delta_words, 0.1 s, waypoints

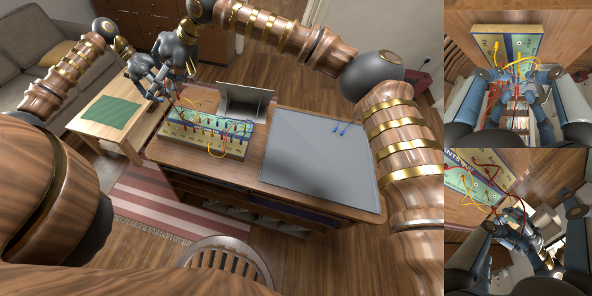R -200 415 588, -55 82 18, -78 -58 25, 0, tips 0 -7 162, 115 0 177, 0 8 162, -116 0 177. L -237 540 643, 59 79 -19, -32 44 84, 50, tips 0 35 179, 35 0 179, 0 -35 179, -35 0 179. Base. Camera 722, 0 83 55, 100 0 0

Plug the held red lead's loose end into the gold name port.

R right 0t500504497i502500499m500492494r500500500 L right 0 tipleft 1t500500500i500500500m500500500r500500500 B500500500
